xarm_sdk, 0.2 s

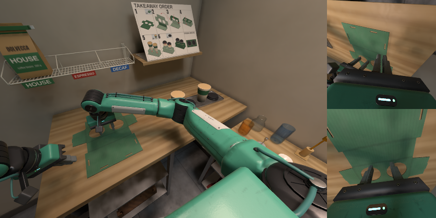R 619 54 47, 17 4 -98, -10 99 2, 50. L 469 178 100, 34 -35 -87, 5 93 -36, 6. Base. Camera 133 -35 516, 70 -34 -63, -44 -90 0
right.set_servo_cartesian([619.1, 54.3, 47.4, 178.9, 10.2, -174.2])
right.set_gripper_position(386)
left.set_servo_cartesian([469.4, 177.6, 100.4, -157.8, 19.8, -175.0])
left.set_gripper_position(48)
base.move(0.0, 0.0, 0.0)

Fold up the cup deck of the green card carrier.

right.set_servo_cartesian([625.1, 63.3, 39.3, 180.1, 10.0, -174.5])
left.set_servo_cartesian([469.5, 176.8, 100.4, -157.4, 20.1, -174.9])
left.set_gripper_position(62)
